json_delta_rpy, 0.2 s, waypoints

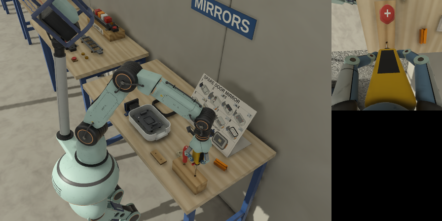R 285 -409 206, 2 3 -100, 82 -58 0, 37, tips 0 -27 146, 29 15 146, -13 16 144. Base. Camera -384 -990 1241, 48 59 -65, 79 -61 2

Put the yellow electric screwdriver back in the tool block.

{"arm": {"position": {"x": 0.0, "y": 0.0, "z": -4.0}, "rotation": {"roll": 0.0, "pitch": 0.0, "yaw": 0.2}, "grip": 0.16, "thumb": {"thumb_x": -1.0, "thumb_y": 35.0, "thumb_z": -21.0}, "index": {"index_x": -43.0, "index_y": -28.9, "index_z": -33.0}, "middle": {"middle_x": 33.0, "middle_y": -22.0, "middle_z": -29.0}}, "base": {"forward": -0.1, "left": -0.4, "turn_left": 0.0}}
